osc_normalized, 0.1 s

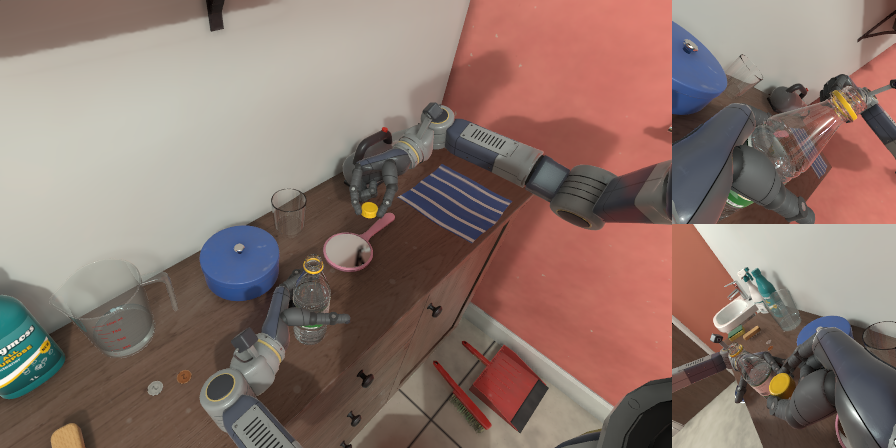R 509 -104 204, -55 72 -42, 80 60 0, 14, tips 15 25 124, 15 64 126, 7 45 62, -10 43 56, -22 41 51. L 470 25 110, -35 -94 0, -94 35 0, 96, tips 15 13 123, 21 -102 125, 4 -106 125, -13 -107 122, -28 -107 101. Camera 192 341 696, 47 -53 -70, -70 -71 7

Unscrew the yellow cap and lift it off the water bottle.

[-0.010, -0.095, -0.074, 0.004, 0.000, -0.054, 0.99, 0.000, 0.000, 0.000, 0.000, 0.000, 0.000, 0.000, 0.000, 0.000, 0.000, 0.000, 0.000, 0.000, 0.000, 0.000, 0.004, 0.002, 0.005, -0.001, 0.001, 0.063, -1.00, 0.000, 0.000, 0.000, 0.000, 0.000, 0.000, 0.000, 0.000, 0.000, 0.000, 0.000, 0.000, 0.000, 0.000, 0.000]
